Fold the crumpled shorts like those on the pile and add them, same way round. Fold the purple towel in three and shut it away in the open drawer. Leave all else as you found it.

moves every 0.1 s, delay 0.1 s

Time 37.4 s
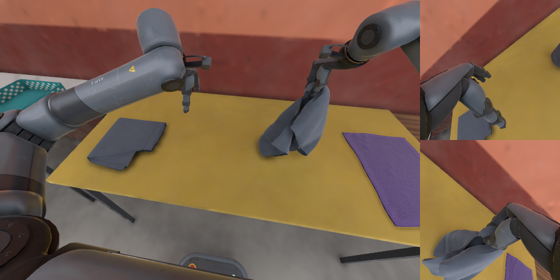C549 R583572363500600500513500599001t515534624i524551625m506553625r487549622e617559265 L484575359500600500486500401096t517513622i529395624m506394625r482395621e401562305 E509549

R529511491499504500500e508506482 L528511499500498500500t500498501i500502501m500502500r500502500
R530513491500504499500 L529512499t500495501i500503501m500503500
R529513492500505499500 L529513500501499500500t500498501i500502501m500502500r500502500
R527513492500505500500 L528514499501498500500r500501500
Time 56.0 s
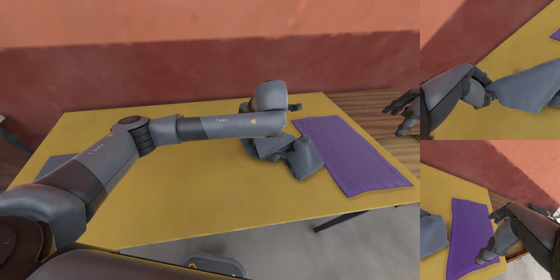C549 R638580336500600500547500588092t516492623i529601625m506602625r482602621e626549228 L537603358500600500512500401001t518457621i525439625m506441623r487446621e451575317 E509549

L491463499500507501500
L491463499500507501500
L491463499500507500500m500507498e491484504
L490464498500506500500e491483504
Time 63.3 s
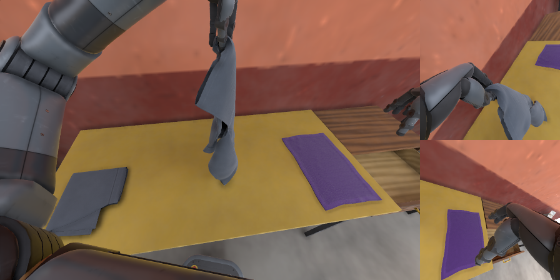C549 R638579336500600500547500588092t516492623i529601625m506602625r482602621e626550228 L507535357500600499469499405000t517457621i525440626m506443624r487448621e423535316 E509549

hold
hold
hold
hold
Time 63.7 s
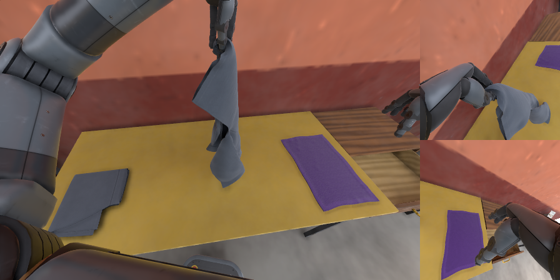C549 R638580336500600500547500588092t516492623i529601625m506602625r482602621e626549228 L507536357500600499470499405000t517457621i525440626m506443624r487448621e423535316 E509549

hold
hold
R500499499 B500500508
B500500523
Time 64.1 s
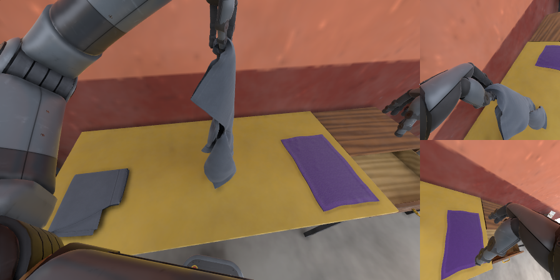C549 R638579336500600500547500588092t516492623i529601625m506602625r482602621e626549228 L507535357500600499469499405000t517457621i525440626m506443624r487448621e423535316 E509549

R499500501 L499499500 B500500543
L496499501 B500500558
R495498502 B500500565
B500500563
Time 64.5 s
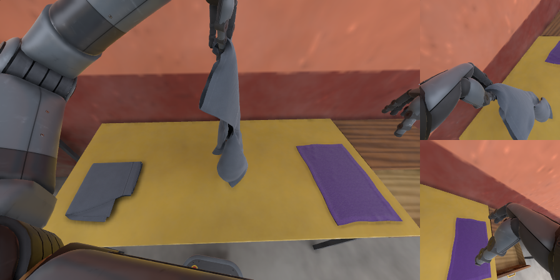C549 R637580337500600500547500588092t516492623i529601625m506602625r482602621e626549225 L506535357499600499470499405000t517457621i525440626m506443624r487448621e425534318 E509549

Lm500508496 B500500555
L501498497 B499500542
R503500497 B499500524
L504498497
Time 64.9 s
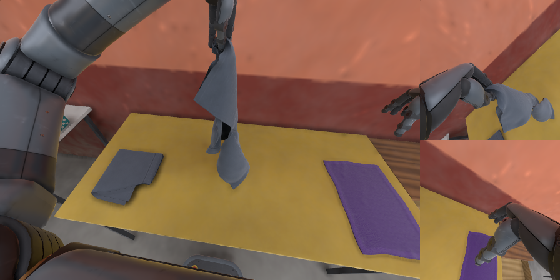C549 R638579336500600500547500588092t516492623i529601625m506602625r482602621e627549226 L506535357500600499469499405000t517457621i525440626m506443624r487448621e424535316 E509549

R503500497
hold
L501499500
hold
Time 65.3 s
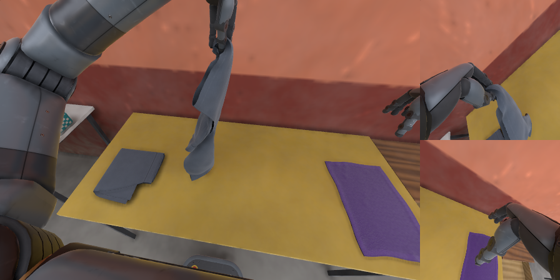C549 R638580336500600500547500588092t516492623i529601625m506602625r482602621e626548228 L507535357500600499469499405000t517457621i525440626m506443624r487448621e422535316 E509549

hold
hold
L500499499
hold
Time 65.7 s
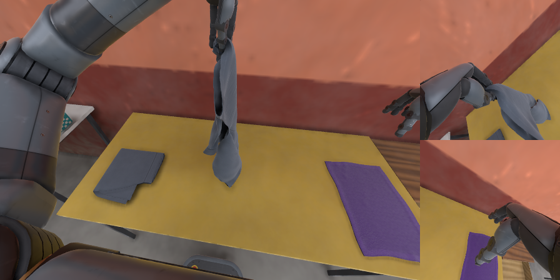C549 R638579336500600500547500588092t516492623i529601625m506602625r482602621e626548227 L507535357500600499469499405000t517457621i525440626m506443624r487448621e423534316 E509549

hold
hold
hold
hold
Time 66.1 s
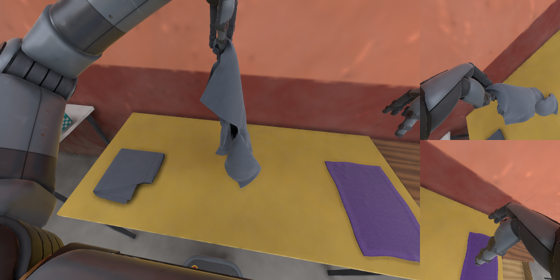C549 R638579336500600500547500588092t516492623i529601625m506602625r482602621e626548227 L507535357500600499469499405000t517457621i525440626m506443624r487448621e423535316 E509549

hold
hold
hold
hold
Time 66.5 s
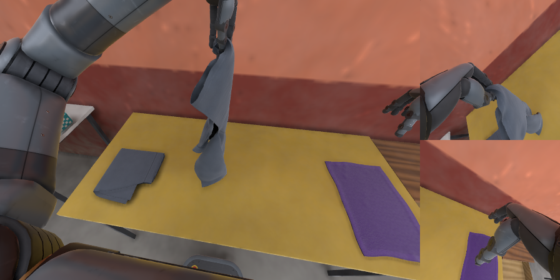C549 R638579336500600500547500588092t516492623i529601625m506602625r482602621e626548227 L507535357500600499469499405000t517457621i525440626m506443624r487448621e423535316 E509549

hold
hold
hold
L501499499
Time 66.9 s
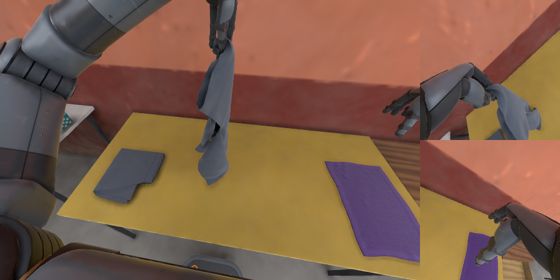C549 R638579336500600500547500588092t516492623i529601625m506602625r482602621e626548227 L507535357500600499469499405000t517457621i525440626m506443624r487448621e423535316 E509549

hold
R500500499
hold
L499499500
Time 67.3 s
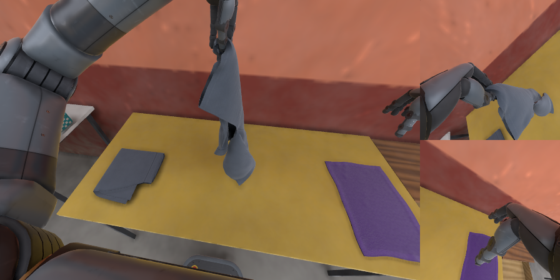C549 R638580336500600500547500588092t516492623i529601625m506602625r482602621e626548227 L507535357500600499469499405000t517457621i525440626m506443624r487448621e423535316 E509549

R499499500
hold
hold
hold
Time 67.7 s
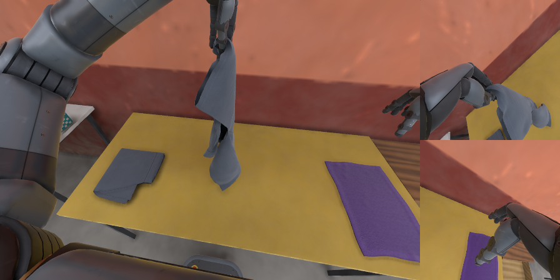C549 R638579336500600500547500588092t516492623i529601625m506602625r482602621e626548227 L507535357500600499469499405000t517457621i525440626m506443624r487448621e423535316 E509549

hold
hold
hold
hold
